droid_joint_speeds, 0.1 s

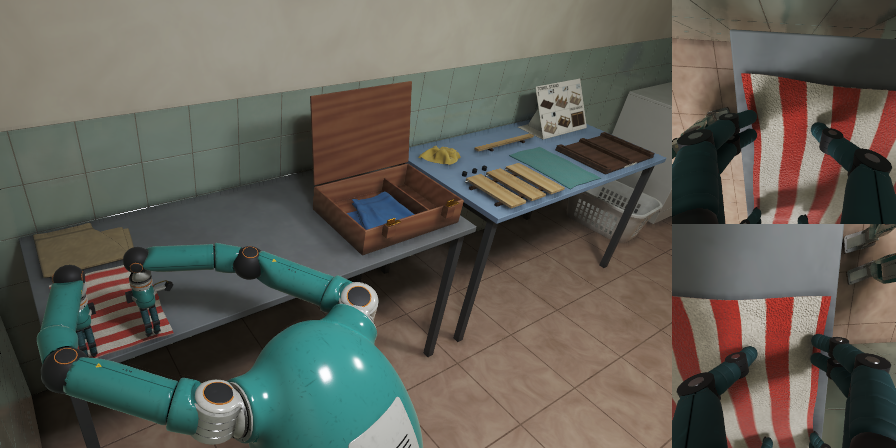R joints 134 12 -80 38 99 -93 -110, 593 118 28, 1 -1 -100, -97 26 -1, 59, tips 0 -39 146, 12 38 147, -12 38 147. L joints 122 67 -82 71 -80 91 17, 635 285 27, 0 1 -100, 97 -25 -1, 60, tips 0 39 146, 12 -38 147, -12 -38 146. Torso joints 297. Base. Camera -492 617 1153, 53 -64 -55, -74 -67 8

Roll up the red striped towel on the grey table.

[0.00, 0.00, 0.00, 0.00, 0.00, 0.00, 0.00, 0.53, 0.000, 0.000, 0.000, 0.000, 0.000, 0.000, 0.000, 0.000, 0.000, -0.02, -0.04, 0.02, -0.12, 0.06, 0.05, -0.17, 0.52, 0.000, 0.000, 0.000, 0.000, 0.000, 0.000, 0.000, 0.000, 0.000, 0.000, 0.000, 0.000, 0.00]
